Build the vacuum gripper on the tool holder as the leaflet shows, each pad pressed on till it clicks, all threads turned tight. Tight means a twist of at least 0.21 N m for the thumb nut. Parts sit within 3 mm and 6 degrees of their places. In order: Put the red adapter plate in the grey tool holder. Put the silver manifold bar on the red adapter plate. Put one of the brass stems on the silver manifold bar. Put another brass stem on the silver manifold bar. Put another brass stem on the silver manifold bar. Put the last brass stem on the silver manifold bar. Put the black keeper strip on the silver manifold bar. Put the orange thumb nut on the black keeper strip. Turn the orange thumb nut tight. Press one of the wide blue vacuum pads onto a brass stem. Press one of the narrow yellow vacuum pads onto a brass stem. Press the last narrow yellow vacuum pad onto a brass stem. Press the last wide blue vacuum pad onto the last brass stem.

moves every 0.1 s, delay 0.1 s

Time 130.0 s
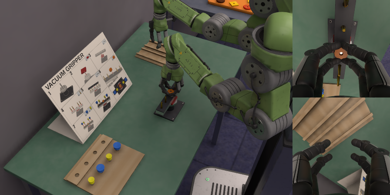C544 R515747602500600500538500408043t518470646i518529646m482530646r482471646e573691551 L526751516500600500586500449000t519506644i518492644m482494644r482507644e567691450

L501498499500554500500t500494497r500489495
L501498498500554500500r500490495
L501498498500554500500t499495497i500510495m500509495
L501499499500554500500i500509496m500508496r500491496
L501499499500555500500t499496498
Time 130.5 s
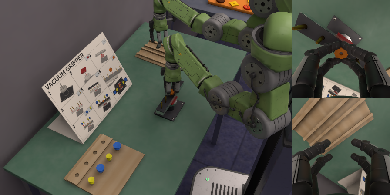C544 R515747602500600500538500408043t518470646i518529646m482530646r482471646e573691551 L526751516500600500511500401000t519506644i518492644m482494644r482507644e567695451

L501498498500555500500t499495497i500510495m500509495r500490495
L501498498500554500500t499493497i500512494m500510495r500488494
L501499498500554500500
L501498498500555500500m500511494
L501498498500554500500
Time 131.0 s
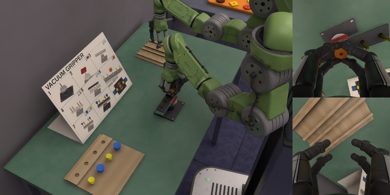C544 R515747602500600500538500408043t518470646i518529646m482530646r482471646e573691551 L526751516500600500415500448000t519506644i518492644m482494644r482507644e566699451

L501499498500554500500t499494497i500511495m500510495r500489495
L501499498500554500500t499495497i500510495m500509496r500490495
L501498498500554501500m500508496r500491495
L501498498500555500500t500496498i500509496r500491496
L501498498500554500500t500494497i500510495m500509495r500490495
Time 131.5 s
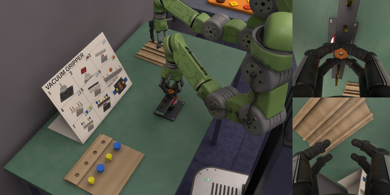C544 R515747602500600500538500408043t518470646i518529646m482530646r482471646e573691551 L526751516500600499411500546000t519506644i518492644m482494644r482507644e566703452

L500498498501552500500t499493496i500512494m500511494r500488493
L500498499500544500500r500487493
L500498499500533500500t499492496i500513493m500512494
L501498499500518500500t499491495i500515492m500514493r500484492
Lt499490495i500516491m500515492r500483491e498515503
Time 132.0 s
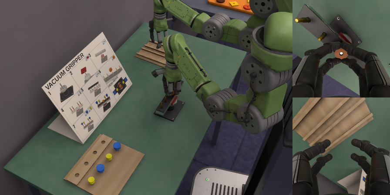C544 R515747602500600500538500408043t518470646i518529646m482530646r482471646e573691551 L526751516500600499477501597000t519506644i518493644m482494643r482507644e566706453

Le498515503
Li500516492e498515503
Le498515503
Le498515503
L501497498
Li500515492m500514493r500484492e498516503
Le498515503
Lt499491495m500513493r500485492
hold
Lt499492496i500514493r500485493
Lt499493497i500512495m500510495r500488494
Lt499501500i500503499m500501499r500497498
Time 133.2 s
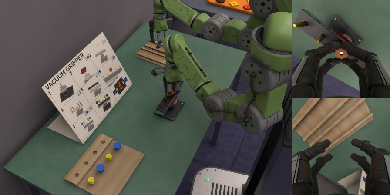C544 R515747602500600500538500408043t518470646i518529646m482530646r482471646e573691551 L526751516500600499482501598000t519506644i518493644m482495643r482507644e566706453

Lt499509502i500493502m500491503r500507502
Lt499512502i500489502m500488503r500510502
Lt500511502i500488502m500487503r500511502
Lt500508502i500493502m500490502
Lt500502501i500498501m500497501r500503501
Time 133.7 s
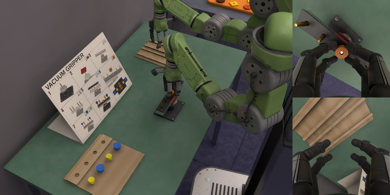C544 R515746602500600500538500408043t518470646i518529646m482530646r482471646e573691551 L526750516500600499482501598020t518518646i518482646m482483647r482517646e566706453

Lt500499500r500500501
L501499499501494500500m500502499r500499500
L501499499501482500500
L501500498500467500500
L501500498500455500500
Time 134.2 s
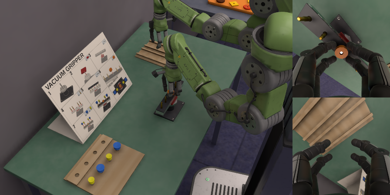C544 R515747602500600500538500408043t518470646i518529646m482530646r482471646e573691551 L526750516500600500470500595021t518518647i518482647m482482646r482518647e566705452

L500499499500448500500
L500499499500446500500
L500499499500446500500
L501499499500446500500
L501499499500446500500
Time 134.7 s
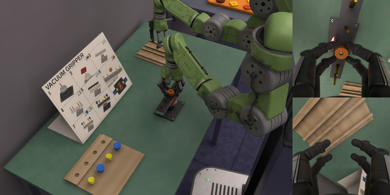C544 R515747602500600500538500408043t518470646i518529646m482530646r482471646e573691551 L526750516500600500402500521021t518518647i518482647m482482646r482518647e566701452

L501499499500446500500
L501500498500446500500
L501499499500446500500e500495500
L501499499500446500500
L501500499500446500500
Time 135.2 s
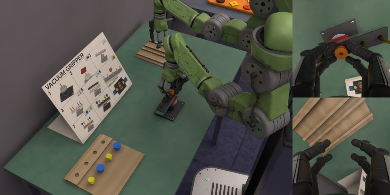C544 R515747602500600500538500408043t518470646i518529646m482530646r482471646e573691551 L526750516500600500431500428021t518518647i518482647m482482646r482518647e566697451

L501500499500446500500
L500499499500446500500
L501499498500446500500
L501499498500446500500
L501499499500446501500
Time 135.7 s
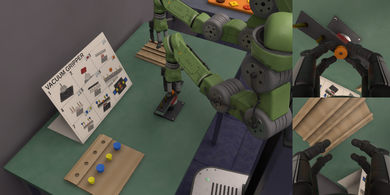C544 R515747602500600500538500408043t518470646i518529646m482530646r482471646e573691551 L526750516500600500526499404021t518518647i518482647m482482646r482518647e567692451

L500499499501445501500
L501499499501445500500e500498500
L501499499500446500500e499502501
L500499499500446500500
L500499499500446500500
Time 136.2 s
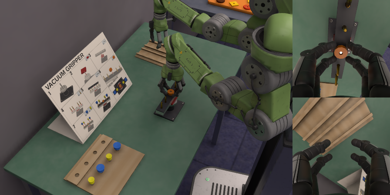C544 R515747602500600500538500407043t518470646i518529646m482530646r482471646e573691551 L526750516500600500596500473021t518518647i518482647m482482646r482518647e567689451

L501500498500446500500
L501499498500446501500
L501499499501451501500
L501499499501461500500
L501500499500475500500
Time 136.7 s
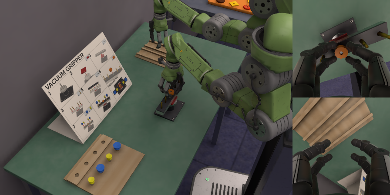C544 R515747602500600500538500408043t518470646i518529646m482530646r482471646e573691551 L526750516499600500577500564021t518518647i518482647m482482646r482518647e567685450

L501500499500489500500
hold
hold
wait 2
L501500498
L501501498
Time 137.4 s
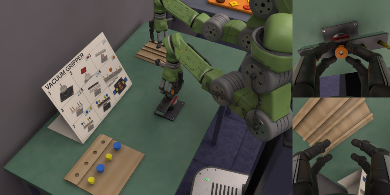C544 R515746602500600500538500408043t518470646i518529646m482530646r482471646e573691551 L526750516500600500566500575021t518518647i518482647m482482646r482518647e567684450

hold
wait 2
Lt500494500i500506500m500504501r500495500
hold
Lt500494500i500506500m500505500r500495500
Lt500498499i500502499m500502499r500499499
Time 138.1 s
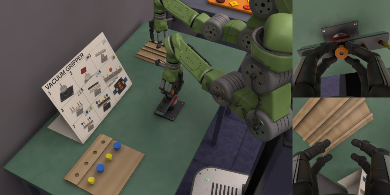C544 R515747602500600500538500408043t518470646i518529646m482530646r482471646e573691551 L526751516500600500566500575013t518514647i518485647m482485647r482515647e567684450

Lt500494497i500508496m500508496r500493497
Lt500489495i500515493m500515494r500486494
Lt500492496i500511495m500510496r500490496
Lt500492496i500510496
Re499499501 L501499499500507500500t500492497i500512495m500508496r500491496e499505501
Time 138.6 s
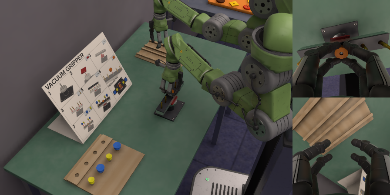C544 R515747602500600500538500408043t518470646i518529646m482530646r482471646e573691551 L526751516500600500566500575002t519509645i518492645m482494644r482507644e567684450

L501498499500519500500t499491496i500514493m500511495r500488494
L501498499500532500500
L501499500500545500500t499492496i500514493m500511494r500488494
L501498500500553500500t499491496i500516492m500512494r500486493
L501498499501554500500t499490495i500518491m500514493r500484492
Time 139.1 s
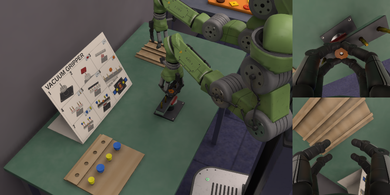C544 R515747602500600500538500408043t518470646i518529646m482530646r482471646e573691551 L526751516500600500592500538000t519507644i518493644m482495643r482507644e567687451

L501498499501554500500i500518490m500515492
L501498499500554500500m500514492
L501498499500554500500t499491495i500517491m500513493r500485492
L501498499500555500500t499492496i500516492r500486493
L501498499500554500500m500512494
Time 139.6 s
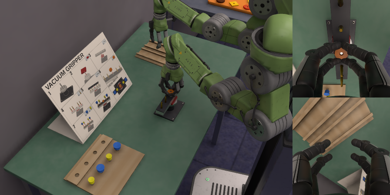C544 R515747602500600500538500408043t518470646i518529646m482530646r482471646e573691551 L526751516500600500581500441000t519506644i518493644m482495643r482507644e567690451

L501498499500554500500i500515492
L501499499500554500500
L501498499500555500500
L501498499500554500500
L501499499500554500500
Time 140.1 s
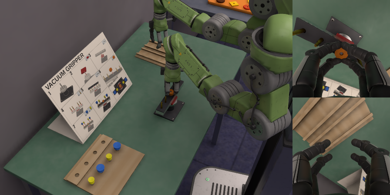C544 R515747602500600500538500408043t518470646i518529646m482530646r482471646e573691551 L526751517500600500491500400000t519506644i518493644m482495643r482507644e567694451

L501499498500554500500
L501498498500555500500
L501498499500554500500t499493496r500487493
L500498499500554500500
L500498498500555500500
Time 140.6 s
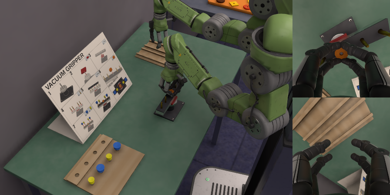C544 R515747602500600500538500408043t518470646i518529646m482530646r482471646e573691551 L526751517500600500415500447000t519506644i518493644m482495643r482507644e566698451

L500499499500555500500
L500499499500554500500t499492496i500516492m500513493r500486493
L500498499500554500500
L500498499500554500500
L500499499500554500500
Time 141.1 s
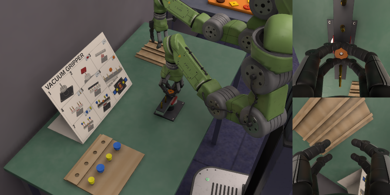C544 R515746602500600500538500408043t518470646i518529646m482530646r482471646e573691551 L526751516500600499416501555000t519506644i518493644m482495643r482507643e566702452

L500499499500549500500
L500498499501539501500
L500498499501525500500
L500498499500511500500
hold
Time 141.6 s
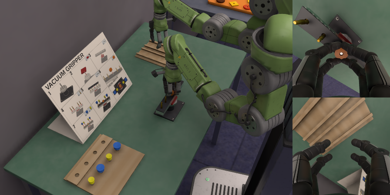C544 R515746602500600500538500408043t518470646i518529646m482530646r482471646e573691551 L526751516500600500480500598000t519506644i518493644m482495643r482507644e566705452

Le499510502
Le499510502
hold
hold
hold
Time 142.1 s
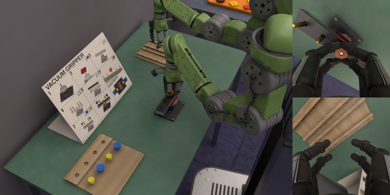C544 R515747602500600500538500408043t518470646i518529646m482530646r482471646e573691551 L526751516500600500482500598000t519506644i518493644m482495643r482507644e565707453

Lt500494496i500513493m500510494r500488494
Lt500501500i500504498m500501499r500497499
Lt499509502i500493501m500491502r500508502
Lt499511503i500489502m500488503r500511503
Lt499511503i500489502m500487504r500512503
L501500498500500500500m500489503
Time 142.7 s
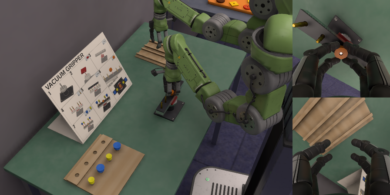C544 R515746602500600500538500408043t518470646i518529646m482530646r482471646e573691551 L526751517500600500482500598010t518514646i518488645m482489645r482512645e565707453

Lt500501500i500498500m500496501r500502500
Lm500501500
L501500499500493500500
L501500499500482500500
L501499499500469500500
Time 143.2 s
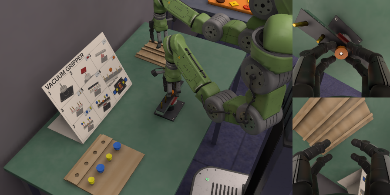C544 R515747602500600500538500408043t518470646i518529646m482530646r482471646e573691551 L526751516500600500478500598020t518518647i518482646m482481647r482518646e565707453

L501499499500457500500
L501500499500450500500
L500499499500448500500
L501499498500447500500e500495500
L501499498500448500500
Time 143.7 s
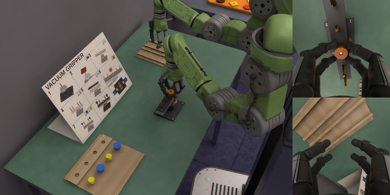C544 R515747602500600500538500408043t518470646i518529646m482530646r482471646e573691551 L526751517500600499415501553020t518518647i518482646m482482647r482518646e566703452

L501500499500448500500
L500500499500448500500
L500499499500448501500
L501499499500448500500
L501499499500448500500
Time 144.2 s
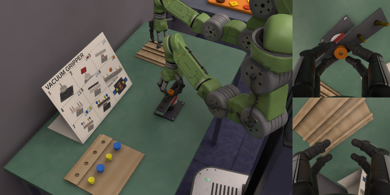C544 R515747602500600500538500408043t518470646i518529646m482530646r482471646e573691551 L526751516500600500406500467020t518518647i518482646m482482647r482518646e566700452

L501499499500448500500
L501499499500448500500e500495499
L501500498500448500500
L500499499501448501500
L500499499500448501500
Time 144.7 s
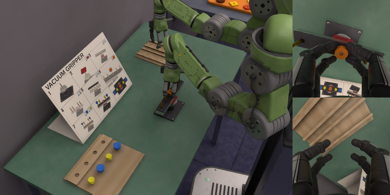C544 R515747602500600500538500408043t518470646i518529646m482530646r482471646e573691551 L526751517501600500486500401020t518518647i518482646m482482647r482518646e566696451

L501499499500448500500
L501499499501448500500
L501500498501448500500
L501499498500448500500e500494500
L501499499500448500500
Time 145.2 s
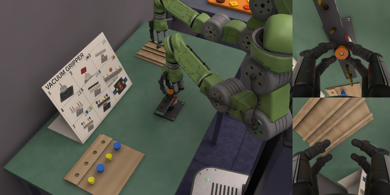C544 R515747602500600500538500408043t518470646i518529646m482530646r482471646e573691551 L526751517500600500575500434020t518518647i518482646m482482647r482518646e567691451

Re499499501 L501499499500448500500e500499501
L501500499500447500500
Re499499500 L500500499500447500500e500500501
Re499498500 L501499499500448501500e500502500
L501499499500448501500
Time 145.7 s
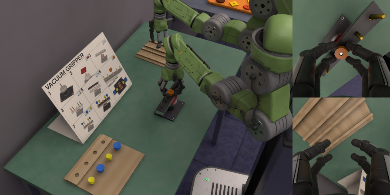C544 R515747602500600500538500408043t518470646i518529646m482530646r482471646e573690551 L526751517500600500599500517020t518518647i518482646m482482647r482518646e567689451

L501499498500453500500
L501499499501463500500
L501500499500476500500
L500499499500490500500
L500499499
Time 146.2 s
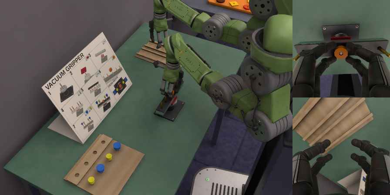C544 R515747602500600500538500408043t518470646i518529646m482530646r482471646e573690551 L526751517500600500551500586020t518518647i518482646m482482647r482518646e567687451

hold
hold
Lt500495500i500504500m500506499r500496500
hold
Lt500495500m500505500r500496501
Lt500496500i500504500m500504500r500496500
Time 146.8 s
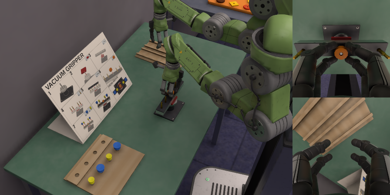C544 R515746602500600500538500408043t518470646i518529646m482530646r482471646e573690551 L526751517500600500550500587014t518514647i518484646m482486646r482516646e567687451

Lr500496500
Li500501500r500498499
Lt500493497i500508497m500510496r500490496
Lt500492496i500510496m500512495r500488495
L501499499500506500500t500492497i500510496m500512495r500489496
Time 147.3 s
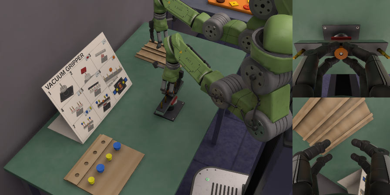C544 R515747602500600500538500408043t518470646i518529646m482530646r482471646e573690551 L526751517500600500550500587002t518508646i518491645m482491646r482509645e567687451

L501499498500518500500r500491496
L501499498500531500500t500495498r500492497
L501499498500543500500t500497499i500505499m500506498r500494498
L501499499500550500500t500499499i500503499m500504498r500496498
L501499499501552500500t499499500i500502500m500503499r500497499
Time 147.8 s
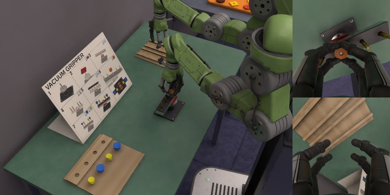C544 R515747602500600500538500408043t518470646i518529646m482530646r482471646e573690551 L526751516500600500587500549000t519507645i518491645m482493645r482508645e567689451

L501499499501553500500t499500500m500502499
L501499499500553500500t499500500i500501500m500501500r500498500
L501499499500552500500t500501500i500501500r500499500
L501500499500552500500i500499500m500500499
L501500499500552500500t500501500m500499500r500501500
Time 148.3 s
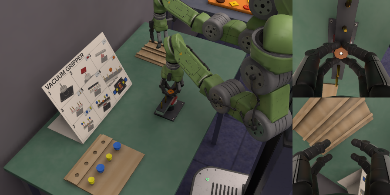C544 R515747602500600500538500408043t518470646i518529646m482530646r482471646e573690551 L526751516500600500589500454001t519508646i518491646m482492646r482508646e567692451

L502499499500553500500
L501499499500552500500
L501500499500552500500i500501500m500501500r500499500
L501500499500552500500t499499500i500503499m500503499r500497499
L502500499500552500500t499497500i500504499m500505499r500495499
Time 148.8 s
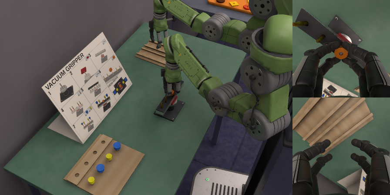C544 R515747602500600500538500408043t518470646i518529646m482530646r482471646e573690551 L526751516500600500510500401002t519508646i518490646m482492646r482509646e567696451

L502500499500552500500i500503499m500504499r500496499
L502500499500552500500t500500499i500501499m500501499r500498499
L502500498500552500500t500499499i500501500m500501499r500498499
L502500498500553500500t500499500i500500501m500501500r500499500
L501500499500553500500t500501500m500499500r500499500
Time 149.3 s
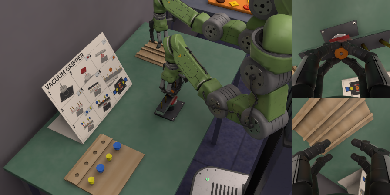C544 R515747602500600500538500408043t518470646i518529646m482530646r482471646e573690551 L526751516500600500429500429002t519508646i518491645m482492646r482508646e566700451

L502500498500552500500t500499500i500499500m500500501
L502500498500552500500r500499500
L501500498500552501500t499501500m500498500r500500499
L501500498500552500500t499499500m500499500r500499500
L501500498500552500500
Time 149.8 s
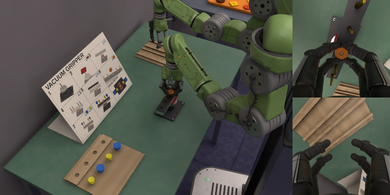C544 R515747602500600500538500408043t518470646i518529646m482530646r482471646e573690551 L526751516500600500402500521003t519509646i518490646m482493646r482509646e566703452

L501500499500553500500t500501500m500498500r500500501
L501500499500553500500
L501500499500547500500r500500499
L501499499500537501500r500500499
L501499499500524501500t499500500r500499499
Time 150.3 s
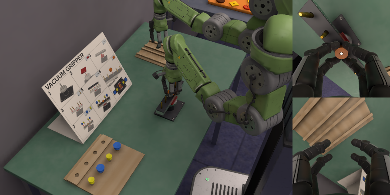C544 R515746602500600500538500408043t518470646i518529646m482530646r482471646e573690551 L526751516500600500461500592004t519509646i518490646m482492646r482510647e566707453

L501499499500510500500t499498499i500504499m500503499r500495498
Lt499497499m500504499
Li500505498r500495498
Li500503499
Lt500499500i500502499m500502499r500497499
Lt500503500i500498500m500497500r500502500
Lt500508501i500493501m500492501r500508501
Lt499509501i500492501m500490501r500509501
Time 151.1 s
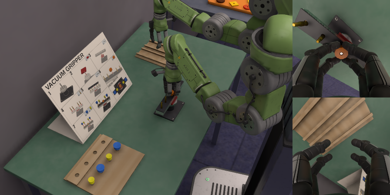C544 R515747602500600500538500408043t518470646i518529646m482530646r482471646e573690551 L526751516500600499481501598003t519509646i518490646m482492646r482509646e566708453

Lt499508501i500492501m500491501r500508501
Li500496500m500495500r500504500
Lt500501500i500499500m500499500
Lt500499500
L500500498500494500500
